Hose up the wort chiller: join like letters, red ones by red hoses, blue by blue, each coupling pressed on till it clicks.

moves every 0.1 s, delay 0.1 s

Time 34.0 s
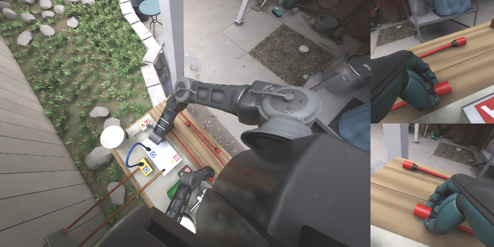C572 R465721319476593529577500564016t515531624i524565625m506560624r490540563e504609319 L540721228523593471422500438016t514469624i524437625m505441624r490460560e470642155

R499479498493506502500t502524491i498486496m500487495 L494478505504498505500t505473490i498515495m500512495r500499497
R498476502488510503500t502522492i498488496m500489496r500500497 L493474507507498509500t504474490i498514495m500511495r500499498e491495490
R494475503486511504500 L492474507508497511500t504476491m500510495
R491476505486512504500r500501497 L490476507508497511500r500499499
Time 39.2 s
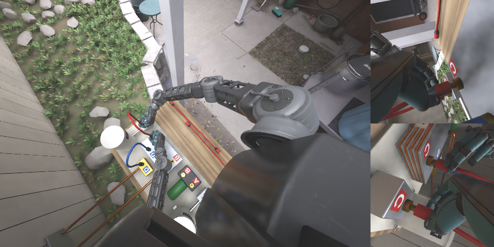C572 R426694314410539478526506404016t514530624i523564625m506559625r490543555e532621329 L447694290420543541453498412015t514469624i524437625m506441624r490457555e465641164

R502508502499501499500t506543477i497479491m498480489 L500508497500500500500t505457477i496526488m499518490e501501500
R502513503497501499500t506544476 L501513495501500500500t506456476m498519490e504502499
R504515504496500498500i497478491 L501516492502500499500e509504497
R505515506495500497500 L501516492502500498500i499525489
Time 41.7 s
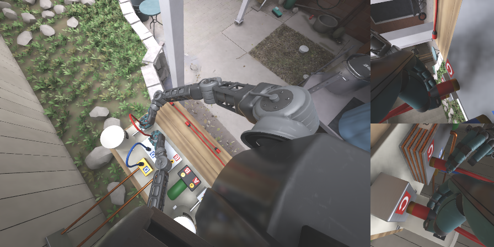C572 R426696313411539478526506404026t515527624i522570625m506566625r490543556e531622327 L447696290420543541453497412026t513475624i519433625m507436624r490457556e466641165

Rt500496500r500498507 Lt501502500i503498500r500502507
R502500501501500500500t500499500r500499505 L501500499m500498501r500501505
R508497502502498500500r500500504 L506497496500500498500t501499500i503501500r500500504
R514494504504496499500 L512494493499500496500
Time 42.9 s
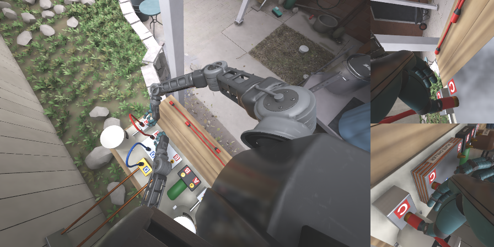C572 R438692317423555466557534425034t515522624i523571625m506571625r490540566e534608340 L459691285440570539449505414034t515478624i524429625m507429625r490460566e453635161

R508497507513487498500 L515497499495502488500
R508497507514487497500 L518498499495502488500
R507497507514487497500 L519499500495502489500
R506497507513487497500 L520499500495502489500
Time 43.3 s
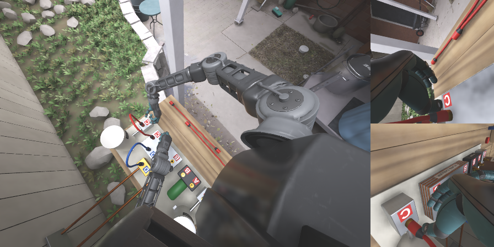C572 R441691320432564464571545446034t515523624i523571625m506571625r490540566e532602343 L467691284455582535448508415034t515478624i524429625m507429625r490460566e449631164

R506498508513487497500 L521499501495502489500
R506499508514487498500 L522501501495502489500
R506500509514487498500 L523501501494502490500
R506501509513488497500 L525502501494503490500
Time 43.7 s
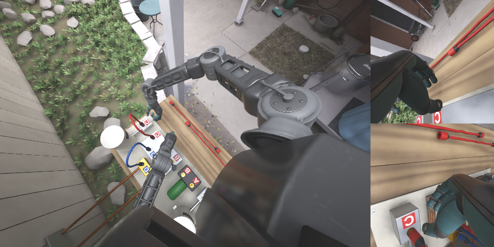C572 R444690323441573466580550468034t515523624i523571625m506571625r490540566e530599344 L475691285468590530447509416034t515478624i524429625m507429625r490460566e447630167

R506501509513488497500 L526503501494503490500
R506502508514487497500 L527504501494502490500
R506502509514487498500 L529504501494502491500
R506503509514487498500 L530504502494502491500
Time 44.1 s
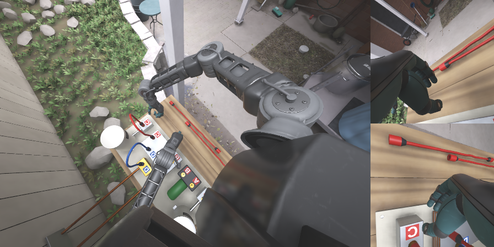C572 R447691328450582471586551495034t515523624i523571625m506571625r490540566e527595344 L487693285483596523445510417034t515478624i524429625m507429625r490460566e447630173

R506504510514488497500 L530506501493501491500
R505504509514488497500 L531506501493501491500
R506505509514487498500 L531506501493502491500
R507505509514487498500 L531507500493502491500
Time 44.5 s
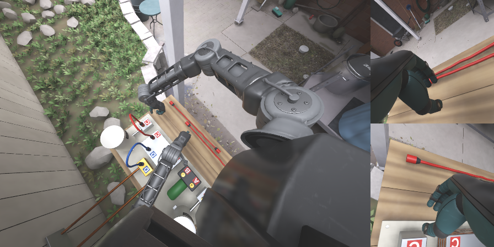C572 R450693332458589480586546522034t515523624i523571625m506571625r490540566e524593344 L501695285496599513445509417034t515478624i524429625m507429625r490460566e450631179

R507506509514488497500 L530507500493501492500e509502515
R506507508514488497500 L529508500493501492500
R505507507514488498500 L527508500493501492500
R505507506514488498500 L527508499493501492500
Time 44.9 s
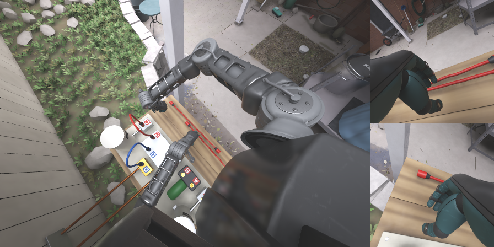C572 R453696337465593494580534550034t515523624i523571625m506571625r490540566e521592343 L516699285511599501444507418034t515478624i524429625m507429625r490460566e456633188

R506508506514488497500 L524508499493501493500
R506508505514487497500 L521509500492501493500
R505509504514487497500 L518509500492500493500
R504509503514488498500 L515508500492500493500
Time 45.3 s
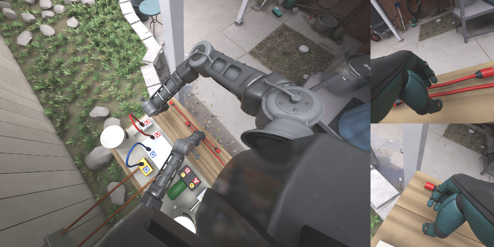C572 R456700340468595507569518570034t515523624i523571625m506571625r490540566e518594340 L527702284521597489443503418034t515478624i524429625m507429625r490460566e462634193

R503509501514488498500 L510509500492500493500e516505507
R501508500513489498500 L505509501493500494500e518507503
R501505500508494498500 L503505500496500496500
hold
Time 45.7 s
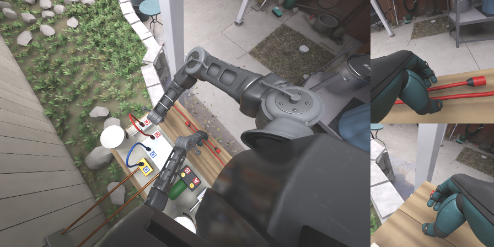C572 R457703341469593520558502582034t515523624i523571625m506571625r490540566e514596337 L531705284530593480443500418034t515478624i524429625m507429625r490460566e467635195

hold
hold
hold
hold
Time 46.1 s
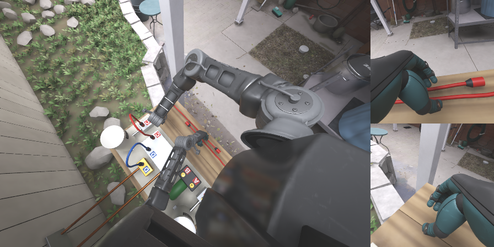C572 R457703341469593521557500582034t515523624i523571625m506571625r490540566e514596337 L531706284531593479443500418034t515478624i524429625m507429625r490460566e468636195

B500500494
B500500479
B500500461
B500500448
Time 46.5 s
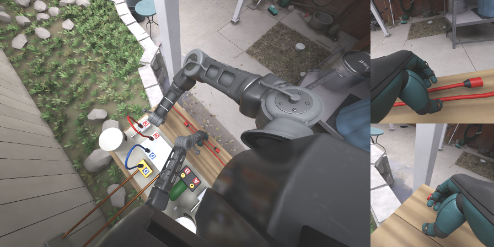C572 R457703341469593521557500582033t515523624i523571625m506571625r490540566e514596337 L531706283531593479443500418034t515478624i524429625m507429625r490460566e468636195

B500500442
B500500445
B500500455
B500500472
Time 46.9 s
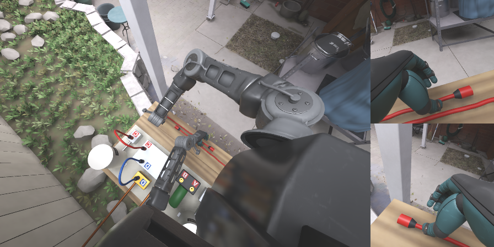C572 R457703341469593521557500582033t515523624i523571625m506571625r490540566e512596336 L531706284531593479443500418034t515478624i524429625m507429625r490460566e468636194

hold
hold
hold
hold
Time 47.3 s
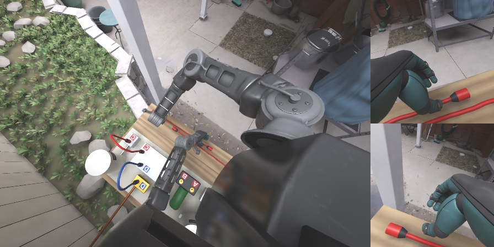C572 R457703341469593521557500582033t515523624i523571625m506571625r490540566e514596337 L531706283531593479443500418034t515478624i524429625m507429625r490460566e468636195

hold
hold
R492507501 L505506496t500498500i500502500m499503500
R484514501 L511512492t500495499m499503499
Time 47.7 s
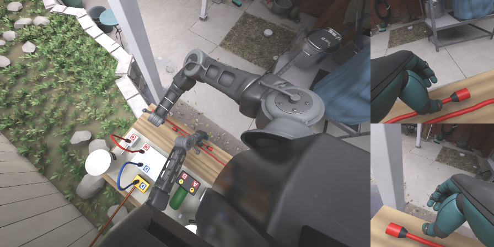C572 R456704341469593521557500582033t515523624i523571625m506571625r490540566e514596337 L531706283531593479443500418034t515478624i524429625m507429625r490460566e468636195

R479519500500499500500 L515516489t502481495i499509498m499509497r500500498e514508493
R478521501 L515517489t500496500i500502500m500503500r501500500e519510491
R481521502 L514517491t501485496i499508498m500508498r500500498e517508493
R483519502500499501500 L512517492t499509503i501497502m501496502r500500501
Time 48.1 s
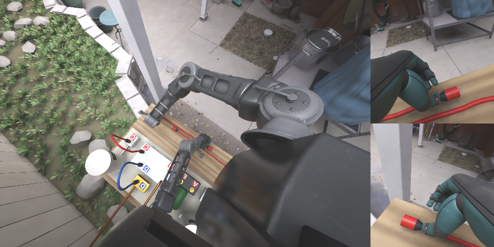C572 R447713342470593521556500583033t515523624i523571625m506571625r490540566e507605326 L538714279531593479443500418015t516465622i523435624m506437624r490460565e475640192

R487516502 L508516494i501496501
R492514501 L505514496i501495501
R496512500 L503511498m500498500r500500501
R498508500 L502508499
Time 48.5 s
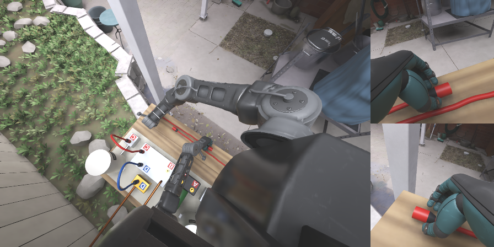C572 R443720342469593521556500583033t515523624i523571625m506571625r490540566e505610318 L541720277531593479443500418027t515474624i524432625m507432625r490460566e479641192

R499504500
hold
Rm500501501
Lm500498501
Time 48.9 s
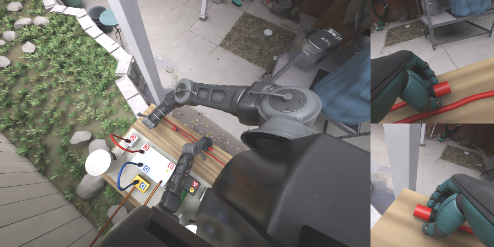C572 R442721342469593521555500583033t515523624i523571625m506571625r490540566e504611317 L541721277531593479443500418027t515474625i524432625m507433625r490460566e479641192

hold
Rm500502501
Rt500504500i500495500m500496501 Lt500494500i500504500m500503501
Lm500504501
Ri500495500 Lt500495500i500504500m500504500
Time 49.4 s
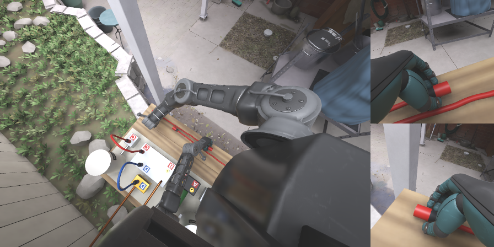C572 R442720342469593521556500583029t515524624i523568626m506569625r490540566e504611317 L541721277531593479443500418023t515472625i524434625m507434625r490460566e479641192

Rt500503500i500495500m500495500 L499502498t500500499i499500500m500506500
Rt500503500i500495500m500495500 L499502498
Rt500503500i500494500m500495500 Lt500497500i500502500m499500500
Rt500498500i500500499m500495500 Lt502482495i499508498m499505497r500500498
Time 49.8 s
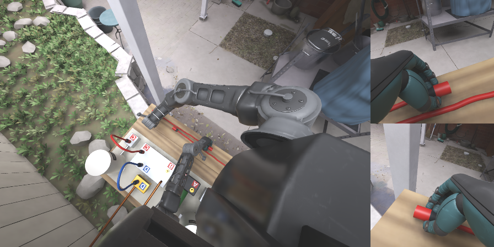C572 R442720343469593521555500583022t515527624i524564626m507564625r490540566e504611317 L541720277531593479443501418022t515472624i523434625m507437626r490460566e479641192

Rm500495500 Lt503469489i498514495m499511494r500500497
Rm500495500 Lt504465484i498518493m499516492r500500497
Rm500498500 Lr500500497
Rt501515497i499494499m499495498r500500499 Lt505467485r500500497
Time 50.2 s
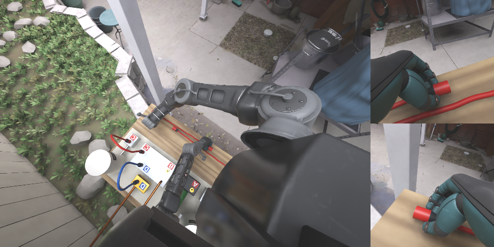C572 R442720343469593521555500583022t515524624i524564625m507560625r490540566e504611317 L541721277531593479443500418017t514468624i524435625m507438624r490460563e479641192

Rt503528491i498488496m499489494r500500497 Li497518494r500500497
R501500498t504535486i498484494m498484491 L499499499500500501500r500500497
R503494496498502500500t504532487r500500497 L498494500502500503500
R505487496496504499500t503528489i498485495m499486493r500500497 L497488500504500505500t505471488i497516495m499513495r500499497
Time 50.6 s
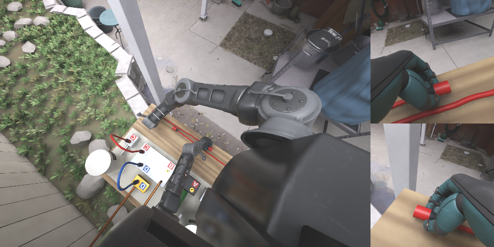C572 R443720342469593520556501583016t515529624i524562625m504558624r490540563e505610319 L541720277529593480443500418016t514468624i524435625m507438624r490460559e478641192

R504484496492506498500t502522492i498488496m501490496 L498485498507499509500t504475491i497514496m499511496e499506480
R503483495489508498500r500500497 L499486494510497514500t504477491m499510496e505510472
R503482491487509498500 L501487490511496515500t504475490i498515495m499511495r500499499e507509470
R503481489486509497500r500501497 L501487489511496515500t504477491i499514495
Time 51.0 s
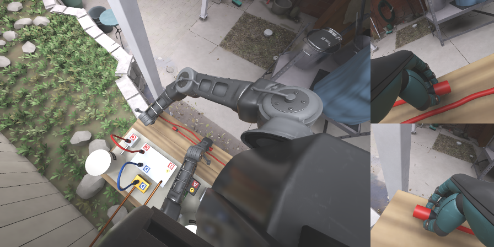C572 R445712339473596509565511575017t515529624i524562625m505559625r490540559e507604326 L540714275513599493446501416017t514468624i523435626m506437625r490459557e479644181

R503480488486509497500 L500487487511495515500r500498499
R504480485486509497500 L500489484511494516500m500510496
R505481481485509497500t501522493r500501499 L499490481511494516500t504475490m500511495
R505481479484508496500 L498490480510494515500t505471489i497516495m500512495
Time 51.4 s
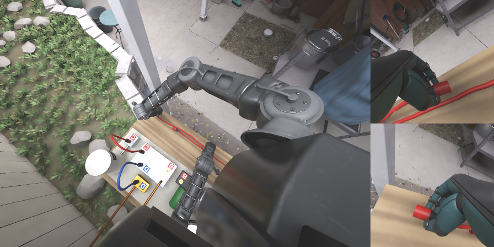C572 R446704331477597491575523561017t515529624i524562625m505559625r490541557e510599332 L539709269490599510453504412017t515468624i524435625m506438625r490457556e486646166

R505481476484508496500 L496490479510493515500t504476491i497513496m499510496
R506481473484509496500r500501499 L495490477510492516500m499510496
R508483469484509496500 L494490473509491515500t503475490i498515495e518496466
R508485467484508495500t502524492i498487496m500489495 L493490472508491515500t503472488i498517494m500511495e514495468
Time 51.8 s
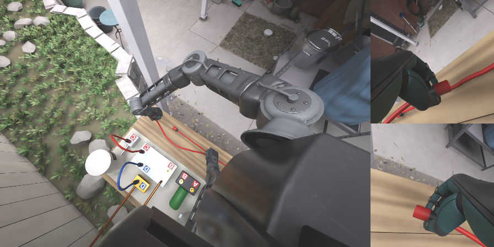C572 R449696321480594474583531547017t515529624i524562625m505559625r490543556e513598335 L536705260470593520462507408017t516468624i523435625m506438625r490457556e493646154

R508486463483508495500t501523492i498488496m500490495 L490490472508490515500t504468486i498518493m500513494e513494471
R509487461483508495500t502526490i498486495m500488494 L489489471507489514500t504467485i498519493m499514494
R510490459483507495500t501524492i498487496m500489495 L488488471506489514500
R509492456483507494500t501523492i498488496m500490495 L486488472505489514500
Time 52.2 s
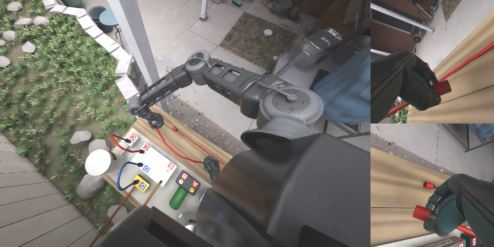C572 R453689301482585451590534526017t514529624i524562625m505559625r490543556e516599337 L530699246446581523476511403016t515468624i524435625m505439624r490457556e499643138

R510493455483507494500 L484488472504489513500
R511494454483507494500 L483488472503488513500
R511496454483507493500 L482488474501488513500
R512497453483506493500 L480488476500487512500
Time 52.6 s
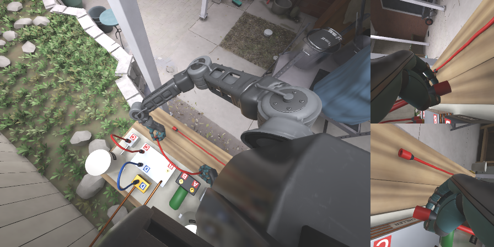C572 R458686280484572432595529508017t514529624i524562625m506559625r490543556e518605334 L523693233428568515491512401016t515468624i524435625m505439625r490457556e501639131

R512499452483506493500 L477488479499487512500t503471488i497517495m500511495e503497495
R513499454484506492500 L476490481497487512500t503475490i497515495m501509496
R514500455484506491500 L474492485495487512500t503472488i497517494m500511495
R515500457484506491500 L473493489494487512500t504468486i497518493m500512494
